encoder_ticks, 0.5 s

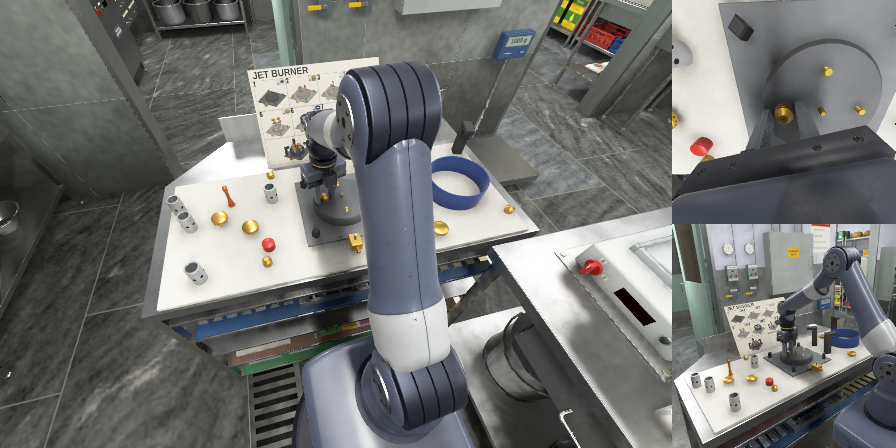R joints -4 41 78 1 61 -12, 557 34 69, 1 1 -100, 26 -97 -1, 33. Torso joints 479. Base. Head -14 52. Camera 14 136 647, 60 -15 -79, -24 -97 0
2006,2511,2935,2054,2741,1915,33,479,0,0,2048,1889,2640

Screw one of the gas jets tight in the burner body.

2007,2512,2933,2055,2743,1916,0,479,0,0,2048,1889,2640
